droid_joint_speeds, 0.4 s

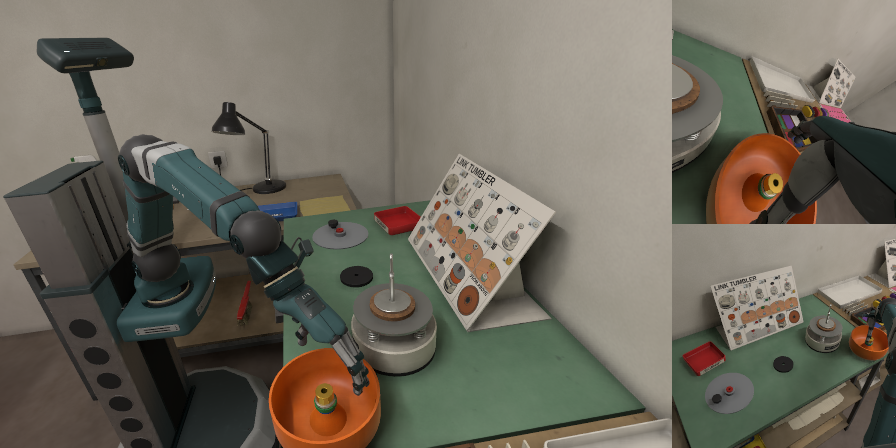R joints 46 22 86 35 3, 504 -438 116, 3 2 -100, 66 -75 0, 96, tips 15 -20 118, 21 116 118, 4 117 119. Torso joints 413. Camera 519 -873 575, 3 90 -44, 99 -7 -8

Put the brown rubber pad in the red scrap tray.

[-0.23, -0.07, -0.29, 0.33, 0.39, 0.06, 0.000, 0.016, 0.002, 0.000, -0.008, 0.001, 0.000, -0.004, 0.001, 0.000]
